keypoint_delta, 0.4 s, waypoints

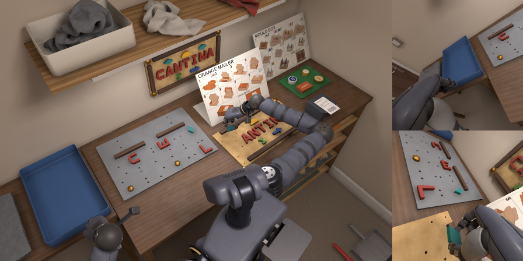R 147 1169 1005, 0 100 1, -95 0 30, 10, tips 15 30 124, 15 65 125, 6 45 63, -10 42 56, -22 42 51. L -325 994 385, 0 100 0, 74 0 -67, 96, tips 15 12 123, 21 -106 124, 4 -106 125, -13 -107 122, -28 -104 102. Base. Camera 1246, -2 76 65, 100 3 0

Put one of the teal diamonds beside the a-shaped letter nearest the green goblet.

R542521519492500501513501500t501514496i502486495m500500500r500499501l500500500 L500500500 B500500500
